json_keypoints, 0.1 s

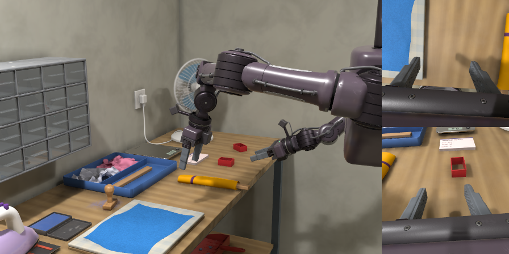R 481 -423 886, 92 -1 -40, -1 -100 1, 61. L 592 -29 971, 26 -1 -97, -6 -100 0, 81. Base. Camera 75 1174 1405, 38 -89 -24, -92 -39 -1
{"right": {"points": [370.5, -422.3, 933.6, 480.8, -382.9, 885.2, 480.3, -463.9, 886.0]}, "left": {"points": [560.8, -27.5, 1087.2, 589.3, -79.2, 971.3, 594.9, 21.2, 971.4]}, "base": [0.0, 0.0, 0.000]}

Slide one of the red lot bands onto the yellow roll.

{"right": {"points": [408.4, -437.6, 937.6, 514.6, -398.0, 881.0, 514.1, -478.9, 881.5]}, "left": {"points": [561.1, -27.7, 1086.9, 589.5, -79.5, 971.0, 595.1, 20.9, 971.1]}, "base": [0.1, -0.1, 0.000]}
